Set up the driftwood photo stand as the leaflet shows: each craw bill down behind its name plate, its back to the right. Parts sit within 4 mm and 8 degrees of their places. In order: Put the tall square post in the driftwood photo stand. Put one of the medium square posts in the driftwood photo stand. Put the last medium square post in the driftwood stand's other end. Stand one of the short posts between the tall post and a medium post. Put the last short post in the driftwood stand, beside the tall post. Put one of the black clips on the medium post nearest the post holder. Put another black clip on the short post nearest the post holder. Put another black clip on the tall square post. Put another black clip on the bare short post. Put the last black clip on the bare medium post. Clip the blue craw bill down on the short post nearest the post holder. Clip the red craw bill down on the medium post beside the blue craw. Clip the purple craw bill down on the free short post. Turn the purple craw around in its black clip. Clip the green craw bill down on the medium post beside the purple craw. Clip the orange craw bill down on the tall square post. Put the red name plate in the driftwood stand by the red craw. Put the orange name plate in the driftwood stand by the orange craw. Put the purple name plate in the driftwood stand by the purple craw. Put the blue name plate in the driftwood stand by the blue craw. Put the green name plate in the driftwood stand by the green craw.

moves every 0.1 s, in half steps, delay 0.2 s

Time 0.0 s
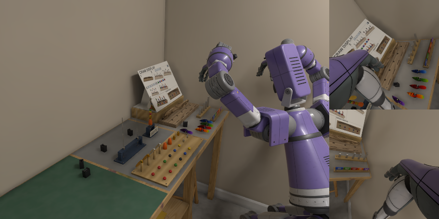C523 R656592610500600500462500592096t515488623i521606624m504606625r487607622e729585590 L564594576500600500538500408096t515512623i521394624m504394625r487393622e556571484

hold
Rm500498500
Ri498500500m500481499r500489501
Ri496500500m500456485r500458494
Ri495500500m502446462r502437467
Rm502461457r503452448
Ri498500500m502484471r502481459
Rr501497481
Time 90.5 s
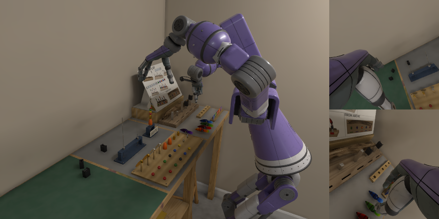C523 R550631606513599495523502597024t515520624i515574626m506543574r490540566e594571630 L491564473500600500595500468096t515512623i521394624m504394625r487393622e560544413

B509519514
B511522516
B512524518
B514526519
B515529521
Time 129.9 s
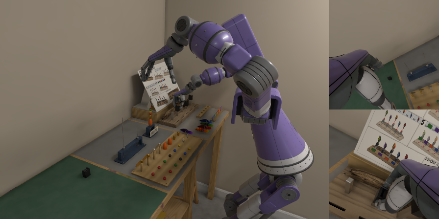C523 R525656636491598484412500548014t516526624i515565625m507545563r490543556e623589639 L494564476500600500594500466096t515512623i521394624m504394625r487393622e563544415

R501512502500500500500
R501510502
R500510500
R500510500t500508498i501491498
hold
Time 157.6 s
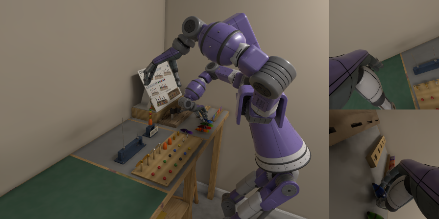C523 R571672623559580486544483588018t516530624i524564625m506562625r490540564e581590634 L498564464500600500598500478096t515512623i521394624m504394625r487393622e574543412

R485454514478468525500r500500497
R479452519473464530500r500500497
R475450524472460531500e607506523
R471450526471458533500r500501497e614526516
R471450529471460533500
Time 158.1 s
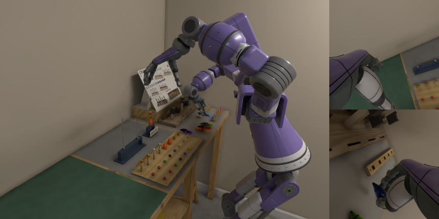C523 R567661627545588484522507597017t516530624i524563625m507562625r490540560e598585639 L498564464500600500598500478096t515512623i521394624m504394625r487393622e574543412

R471454529471460533500
R469456530473460532500i499495499r500501499
R469456530473460532500
R467456531471460533500
R467458531471458533500
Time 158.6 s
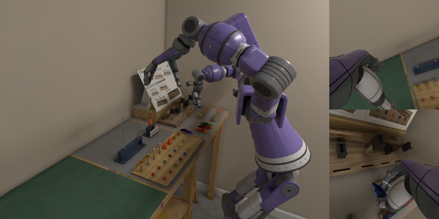C523 R558649634525593473480532593017t516530624i524563625m507562625r490542557e623592641 L498564464500600500598500478096t515512623i521394624m504394625r487393622e574543412

R467460531471458533500r500501499
R464460533471458533500
R463462536471460533500
R463462536471460533500
R462464534471458533500
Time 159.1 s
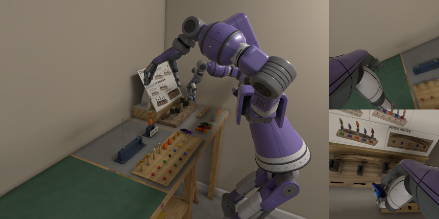C523 R548637642510588453435541563017t516530624i524563625m507562625r490543556e633597640 L498564464500600500598500478096t515512623i521394624m504394625r487393622e574543412

R459466533471458533500
R458470534471460533500
R460476535473462532500
R466488532477468528500
R470498525481474523500
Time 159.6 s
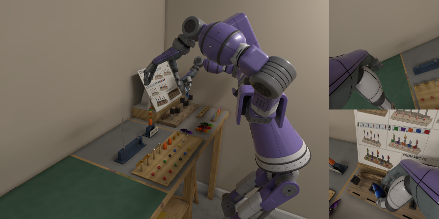C523 R538628651506575434408530525017t516530624i524563625m507562625r490543556e622590641 L498564464500600500598500478096t515512623i521394624m504394625r487393622e574543412

R482510513489484516500
R494516506495492508500
R501512502498498504500
hold
hold
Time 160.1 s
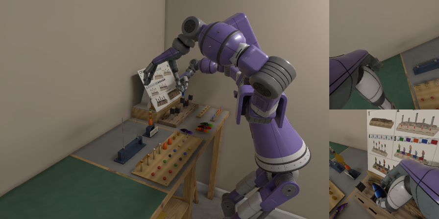C523 R533630654507569428402520509017t516530624i524563625m507562625r490543556e611588641 L498564464500600500598500478096t515512623i521394624m504394625r487393622e574543412

hold
R500502500505500504500
R502502499512500512500
R502506499513500513500
R502508499507500508500
R500512500
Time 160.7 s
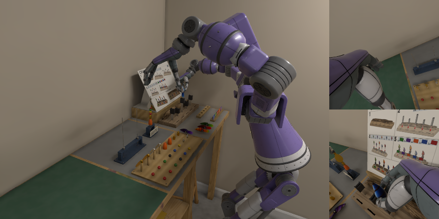C523 R533630654504572431402515510017t516530624i524563625m507562625r490543556e614589642 L498564464500600500598500478096t515512623i521394624m504394625r487393622e574543412

R500512500
R501512502498500501500
R501512502497500502500
R502512503495500503500
R501512506493500504500
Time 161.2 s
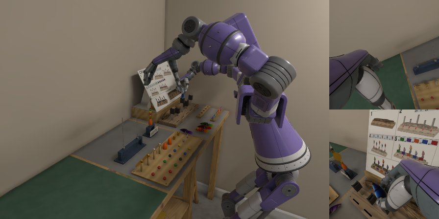C523 R534633654501574433401512511017t516530624i524563625m507562625r490543556e616590642 L498564464500600500598500478096t515512623i521394624m504394625r487393622e574543412

R501512506493500504500
R503512505493500504500
R502510503495500503500
R502506503497500502500
hold
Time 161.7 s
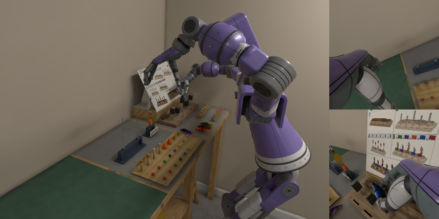C523 R534636655499570428401509510017t516530624i524563625m507562625r490543556e614591642 L498564464500600500598500478096t515512623i521394624m504394625r487393622e574543412

hold
Rt501510497i499494498m499494498
Rt500505499i500497499m500497499
Rt500499500i500501500m501500500
Rm500501500
